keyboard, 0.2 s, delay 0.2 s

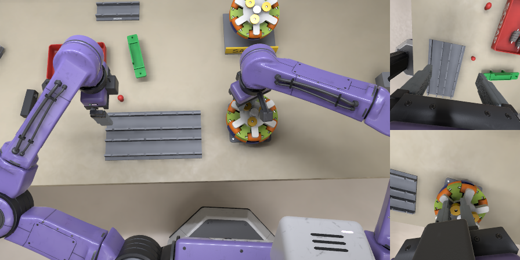R 136 865 336, 0 100 0, 88 0 47, 24. L -215 786 306, 0 100 0, -3 0 100, 94. Base. Camera 963, 0 96 29, 100 0 0

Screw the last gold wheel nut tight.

R> w1 q1 z15
